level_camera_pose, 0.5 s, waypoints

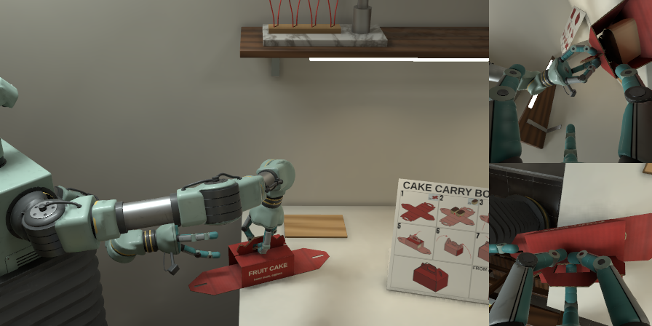R 38 1019 1390, -18 98 6, 92 19 -33, 8, tips 0 -15 144, 3 2 143, -14 9 144. L -89 956 1366, 99 -9 14, 8 100 5, 142, tips 0 82 146, 71 -41 146, -72 -41 146. Base. Camera 1102, 0 48 88, 100 0 0
R510755598482598506592519467008t500500500i500500500m500500500 L478739591599491514508600505142t500500500i500500500m500500500 B500500500

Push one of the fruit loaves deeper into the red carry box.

R510755597482598505594519472000t500505499i498500500m500499500 Lm501500500
